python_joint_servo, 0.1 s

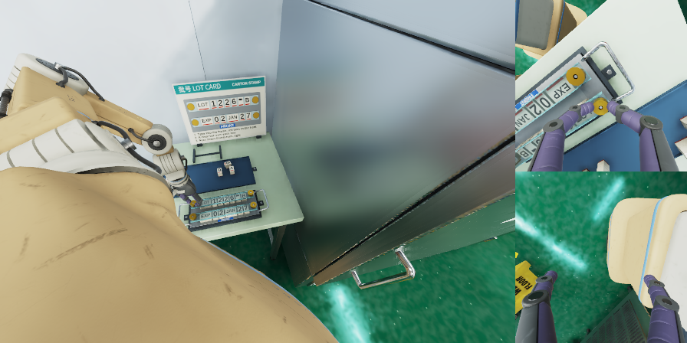R joints 10 22 -124 47 4 -24 30, -3 -303 597, 0 0 -100, 0 100 0, 126, tips 0 -74 146, 0 74 147. L joints 6 93 -58 123 -42 -22 43, 141 475 913, 0 0 -100, -37 93 0, 18, tips 0 17 145, 0 -18 146. Torso joints 653. Base. Head 43 50. Camera 68 55 1518, 46 43 -77, 68 -73 0
right.servo_j([0.166, 0.382, -2.166, 0.821, 0.076, -0.412, 0.518])
right.gripper.move(0.126)
right.move_thumb(0.000, -0.074, 0.146)
right.move_index(0.000, 0.074, 0.147)
left.servo_j([0.112, 1.628, -1.006, 2.146, -0.741, -0.390, 0.752])
left.gripper.move(0.018)
left.move_thumb(0.000, 0.017, 0.145)
left.move_index(0.000, -0.018, 0.146)
torso.move(0.653)
base.move(0.000, 0.000, 0.000)
head.move(0.754, 0.880)

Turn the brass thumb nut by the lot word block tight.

right.servo_j([0.166, 0.382, -2.166, 0.819, 0.077, -0.410, 0.518])
left.servo_j([0.105, 1.625, -0.994, 2.151, -0.749, -0.394, 0.283])
left.gripper.move(0.003)
left.move_thumb(0.000, -0.011, 0.130)
left.move_index(0.000, 0.024, 0.119)
